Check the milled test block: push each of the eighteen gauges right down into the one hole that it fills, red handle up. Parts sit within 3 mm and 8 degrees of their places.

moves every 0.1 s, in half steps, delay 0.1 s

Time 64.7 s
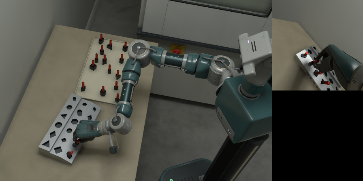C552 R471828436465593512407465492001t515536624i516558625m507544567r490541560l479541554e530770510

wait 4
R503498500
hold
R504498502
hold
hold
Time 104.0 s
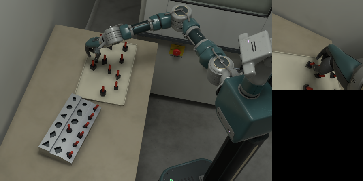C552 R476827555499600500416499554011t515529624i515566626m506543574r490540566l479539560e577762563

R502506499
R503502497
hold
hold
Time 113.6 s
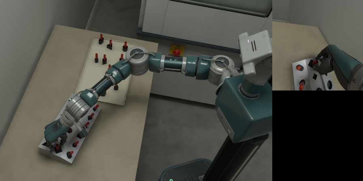C552 R448829430499600499412499453011t515528624i515564626m507544567r490542559l478541553e528770501

R508452519500502500500l500500503
R512460542500504500500m500499504r500501503l500500503e509480542
R516472570500508500500r500500502e515478563
R521478589500514500500m500500502
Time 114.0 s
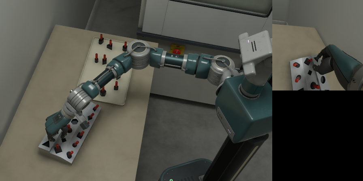C552 R449820436499600499411499455011t515528624i515565626m507542572r490541564l478540558e528766506

R525488603500520500500m500501502l501500501
R525492609500524500500r500500501
R525498612500526497500
R525500612500528497500
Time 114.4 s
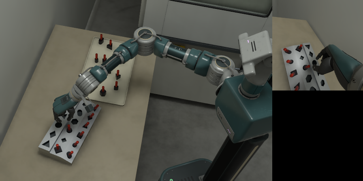C552 R454818457499600499405498469011t515528624i515565626m507543574r490540566l479539559e535764523

R526502613502528499500
R526502613500528500500e550496567
R526502613500528500500e552494563
R526504613500528500500e549492556
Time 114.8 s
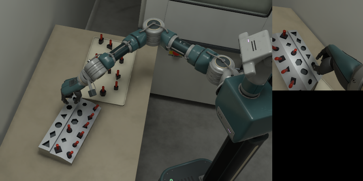C552 R459819481499600499401499489011t515528624i515565626m507543574r490540566l479539559e545763538

R527506612502526499500
R525502612502526499500
R525504612502528499500
R525504612500528500500
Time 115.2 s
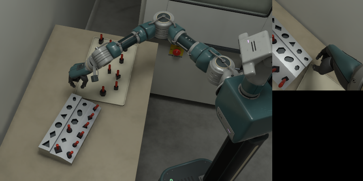C552 R464820505499600500400499508011t515528624i515565626m507543574r490540566l479539559e556762550

R526504613500528500500
R526504613500526500500
R526504613500526500500
R525502612501528502500
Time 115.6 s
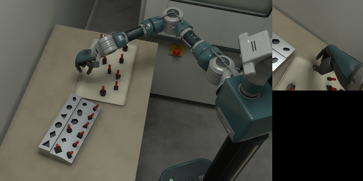C552 R469821528499600499404500527011t515528624i515565626m507543574r490540566l479539559e567762557

R525502612503528500500
R527504612502528499500
R527504612500528500500
R526504613500528500500
